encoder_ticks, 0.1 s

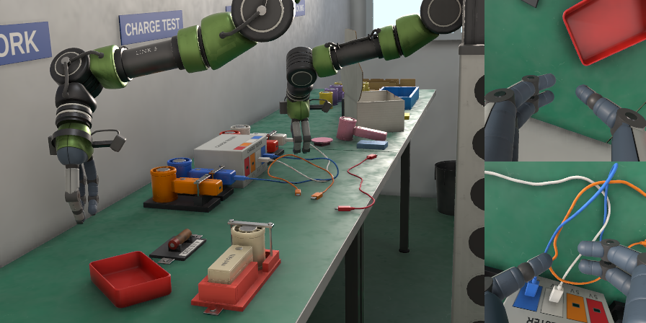R joints -4 -20 96 -41 -66 -97, 342 -269 867, 0 -1 -100, -43 90 0, 27, tips 0 -23 130, 12 22 131, -12 22 131. L joints 14 20 60 -40 -86 -80, 536 409 916, -1 -1 -100, -34 94 0, 24, tips 0 21 146, 12 -20 146, -12 -21 147. Torso joints 835. Base. Camera -116 1325 1263, 35 -90 -24, -94 -35 -5
2002,1822,3136,1576,1301,946,27,0,-23,130,12,22,131,-12,22,131,2211,2278,2727,1597,1066,1143,24,0,21,146,12,-20,146,-12,-21,147,835,0,0,2048

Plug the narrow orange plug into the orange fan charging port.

1976,1805,3198,1586,1252,932,27,0,-22,130,12,21,131,-12,21,131,2211,2278,2727,1597,1066,1143,25,0,21,146,12,-19,147,-12,-20,147,835,0,0,2048
